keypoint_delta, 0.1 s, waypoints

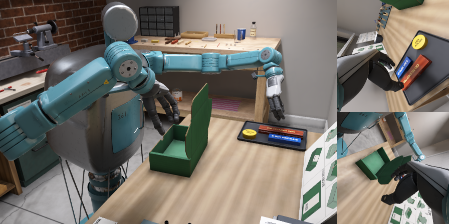R -16 341 707, 32 94 -13, 36 0 93, 62, tips 15 8 124, 21 85 125, 5 85 125. L 404 468 1028, 39 90 -18, 42 0 91, 56, tips 15 -12 124, 21 -82 125, 4 -82 125. Base. Camera 563, -2 40 92, 100 4 0

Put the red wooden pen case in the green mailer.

R502500499495500498499500506t500500500i500500500m500500500 L504536506506498503502498495t500501500i500499500m500500500 B500500500
